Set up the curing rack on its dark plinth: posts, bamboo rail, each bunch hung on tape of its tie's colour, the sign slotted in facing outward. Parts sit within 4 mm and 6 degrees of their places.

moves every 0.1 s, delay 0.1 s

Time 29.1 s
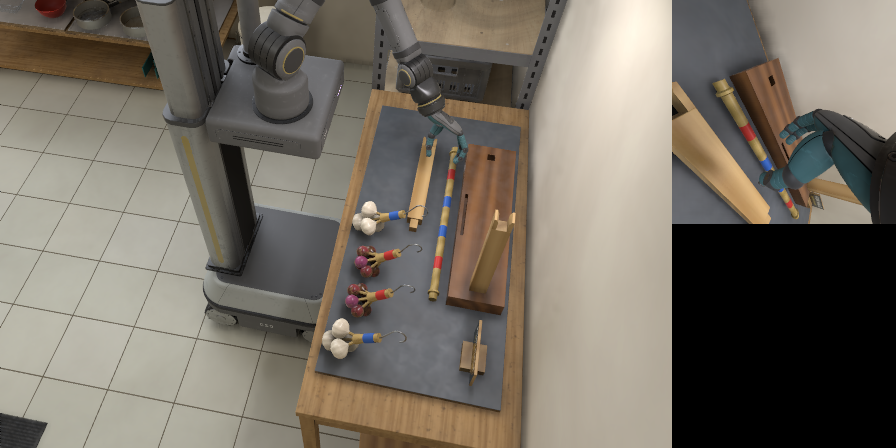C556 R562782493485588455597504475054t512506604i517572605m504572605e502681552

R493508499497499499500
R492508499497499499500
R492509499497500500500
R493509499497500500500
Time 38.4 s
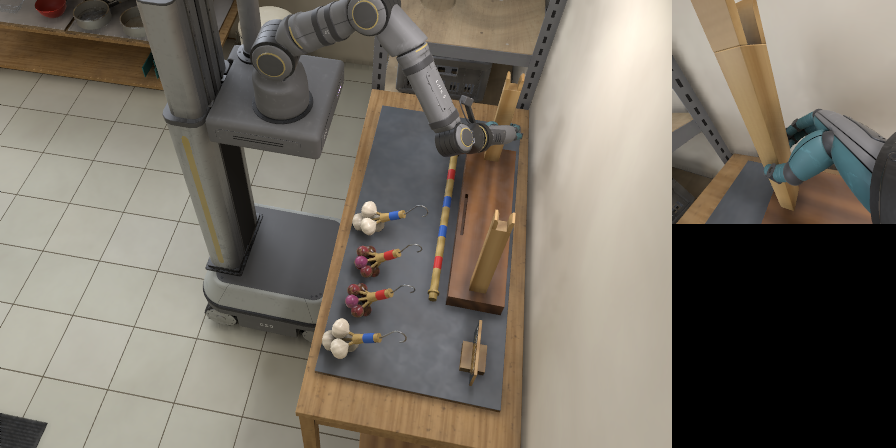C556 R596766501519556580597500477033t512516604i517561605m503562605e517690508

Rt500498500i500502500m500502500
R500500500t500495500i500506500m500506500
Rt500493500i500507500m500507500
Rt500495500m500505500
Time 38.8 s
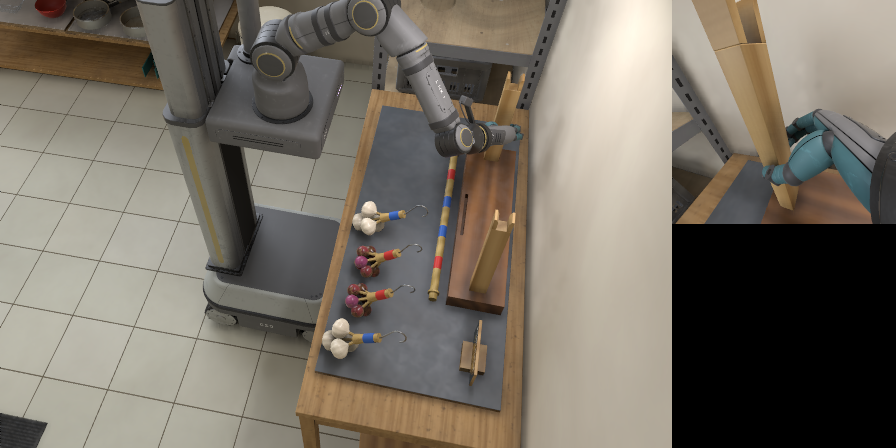C556 R595766501519556580597500477038t513514604i517565606m503565605e517690508

hold
hold
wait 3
R497493489t500495500i500505500m500505500
R493486477499500500500t500489500i500510500m500511500
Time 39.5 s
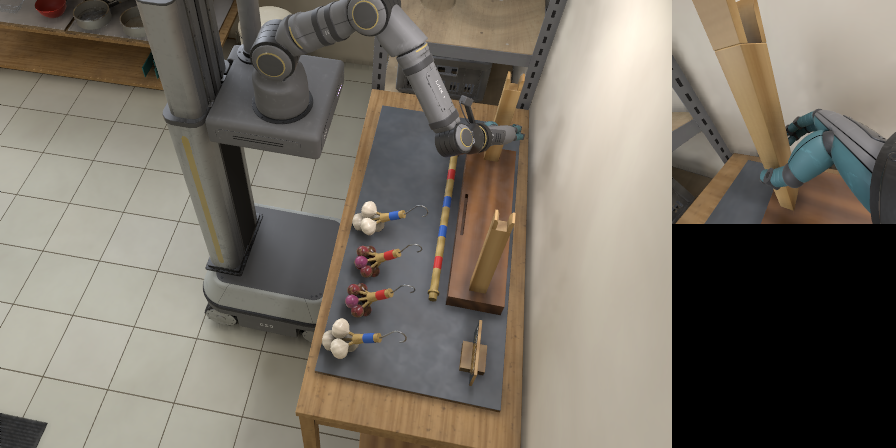C556 R595766501519557580597500477049t513509604i517570605m503570605e517690508

R485480462496500500500t500485500i500515500m500515500
R478480455493500500500t500485498i500512499m500515500
R471486454488500501500t500490498i500508498
R465495457483500502500i500504499
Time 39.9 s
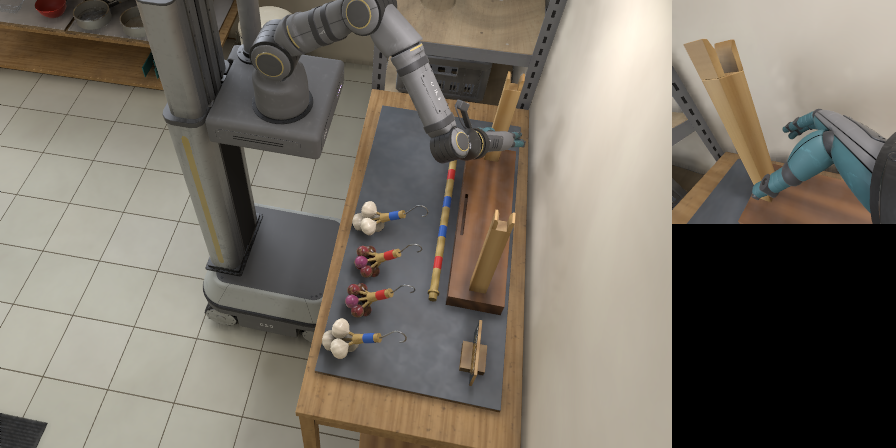C556 R591761491519560578597499477078t513495604i518585605m503584605e515688505

R462506465479500503500
R461514471478501503500t500499500
R462520477477501503500
R462524480477501503500
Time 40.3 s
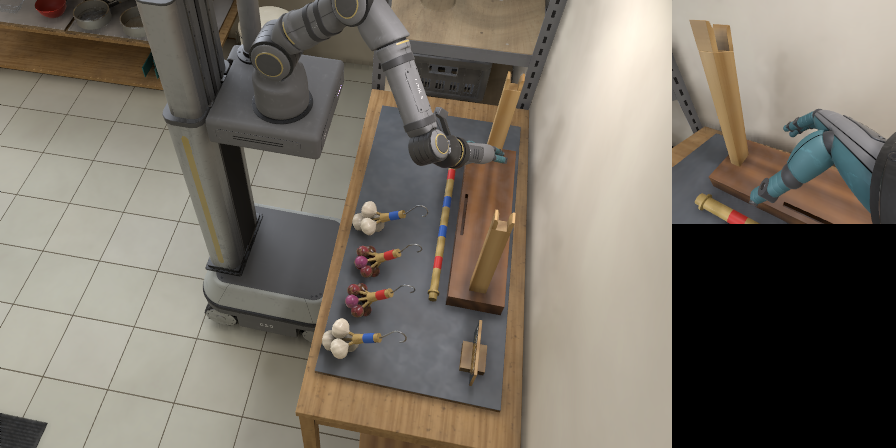C556 R577763476518578560597496476081t513489603i518588605m503589605e510683505

R463529483477500504500
R464533485477500504500
R467538485477500504500
R470542486479501503500
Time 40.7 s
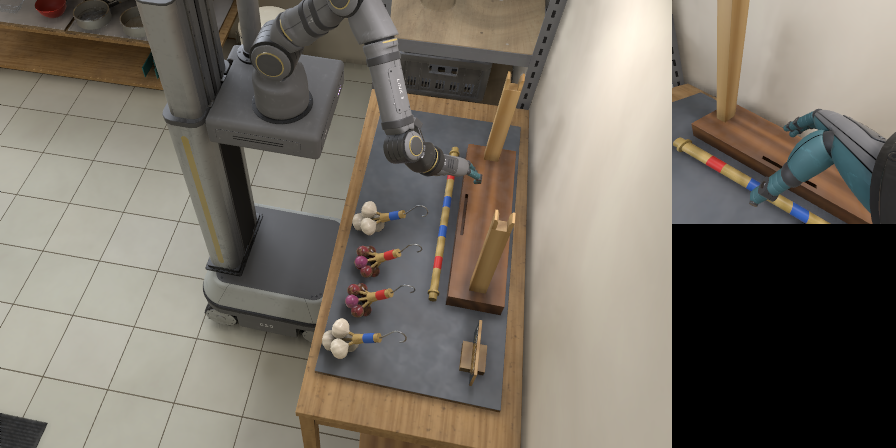C556 R566772470515591539597493477081t513489603i518588605m503589605e507680507

R475541488482500503500
R481536491486500502500
R489523494
R496511497496500501500
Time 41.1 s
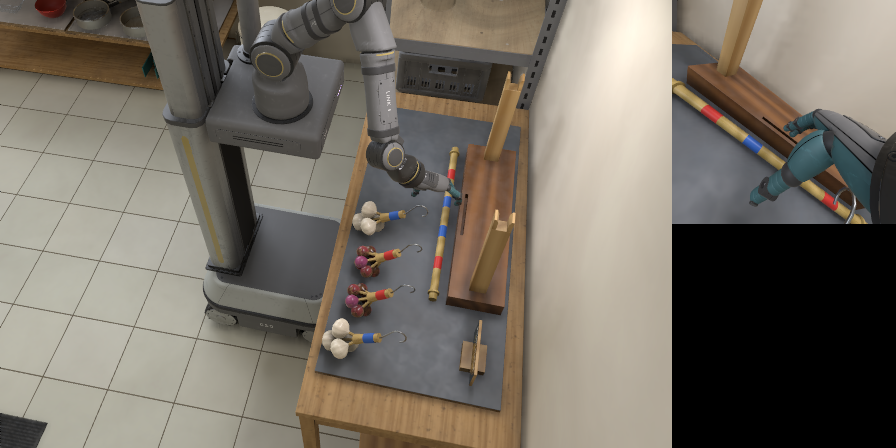C556 R556787465513598516597491478081t513489603i518588605m503589605e509682506

R499503499
hold
hold
hold
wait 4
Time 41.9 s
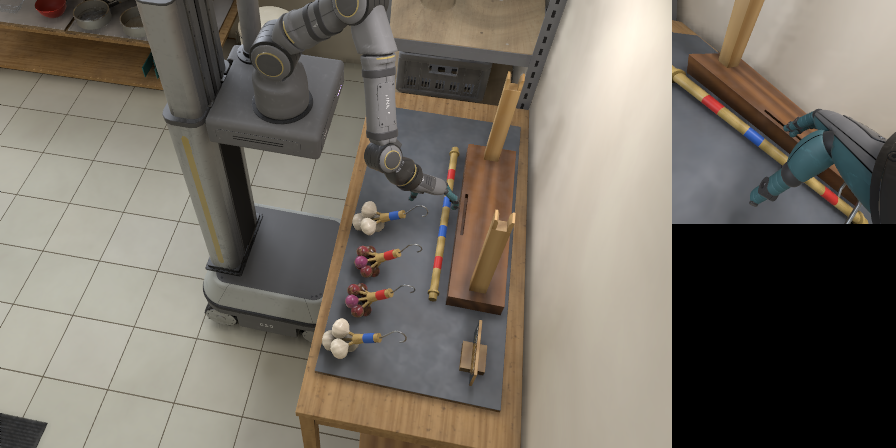C556 R555789464512598515597491479081t513489603i518588605m503589605e511683505

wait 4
R500506499
R499512498499501500500
R499518497498501500500
R500521498
R501521499498500500500
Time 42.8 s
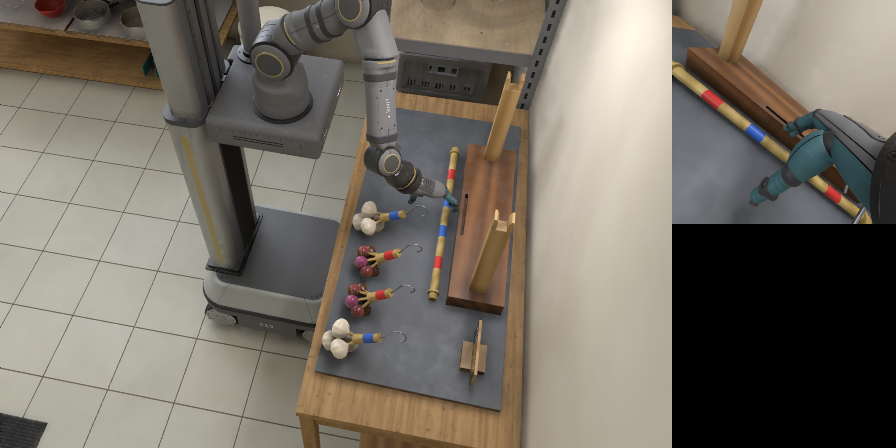C556 R555792464512598514597491478081t513489603i518588605m503589605e512685504

R501519500
R501514500
R500510501
R497506501
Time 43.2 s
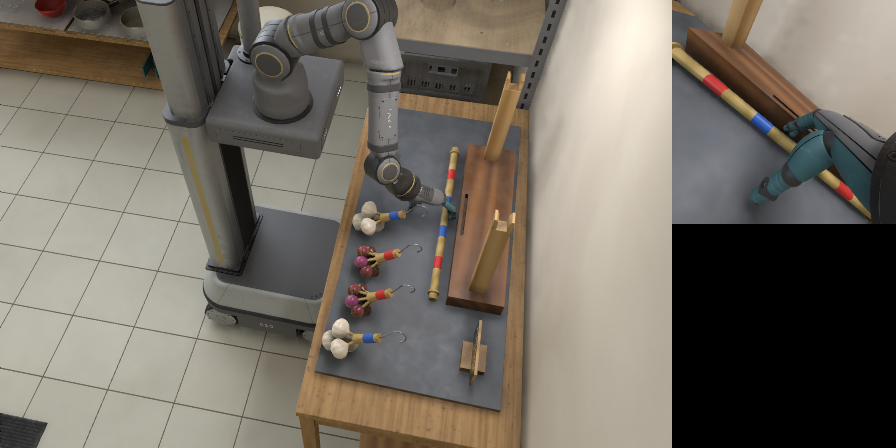C556 R555799463512599512597491478081t513489603i518588605m503589605e515690503

R494502502
R489500502
R486500503
R485500503
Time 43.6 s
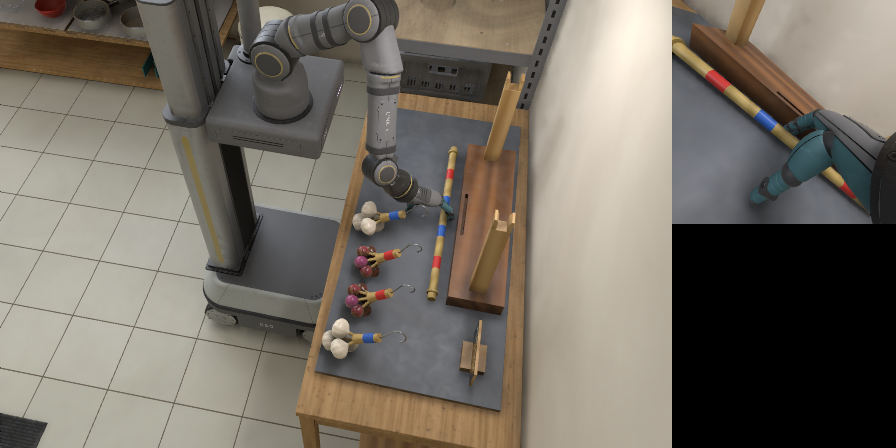C556 R554800464512599512597491478081t513489603i518589604m503590605e516690502

R485500503
R487499503e499498502
R489500502
R493500502
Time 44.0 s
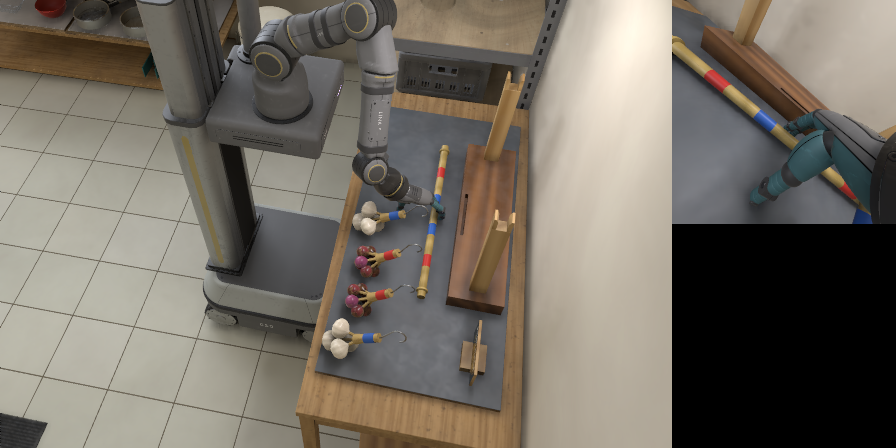C556 R548800465512599512597491478081t513489603i518588604m503590605e515689502

hold
hold
hold
hold
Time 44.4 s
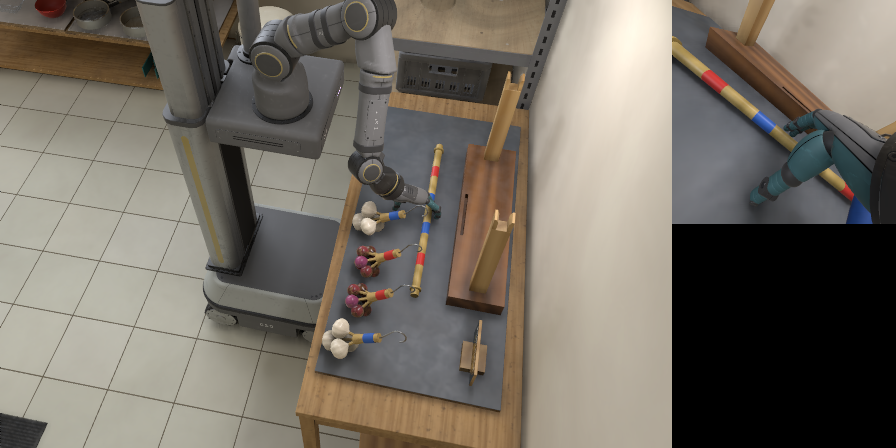C556 R546800466512599512597491478081t513489603i518588604m503590605e515689502

hold
hold
hold
hold
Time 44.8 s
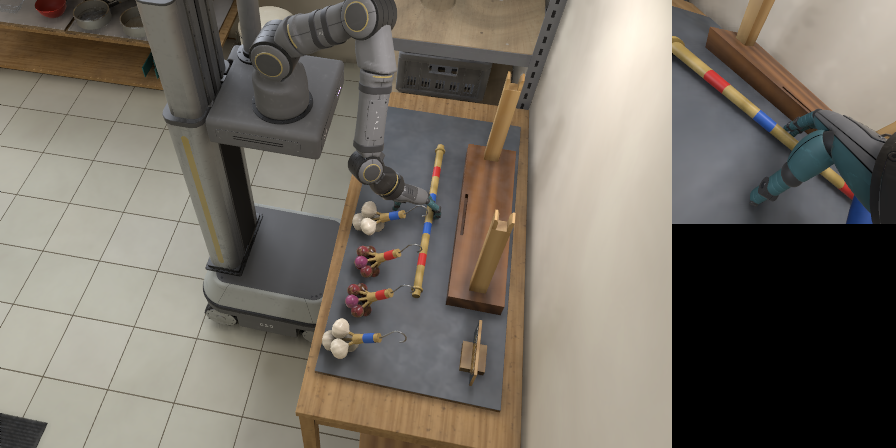C556 R547800466512599512597491478081t513489603i518588604m503590605e515689502

hold
hold
hold
hold
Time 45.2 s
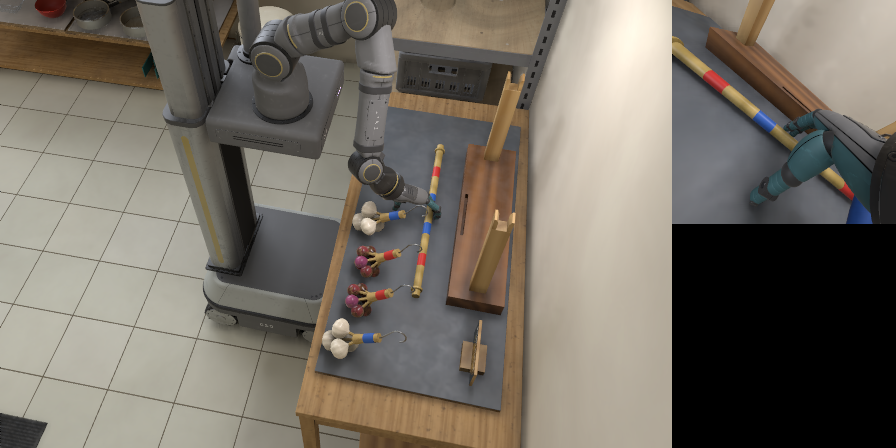C556 R547800466512599512597491478081t513489603i518588604m503590605e515689502

R503500499500500501500
R507499498500500502500t500507501i500497501m500496500
R511499497501500504500t500510501i500495501m500494500
R513499497501499504500i500495500m500494500
R514500497501499505500t500506500m500494500
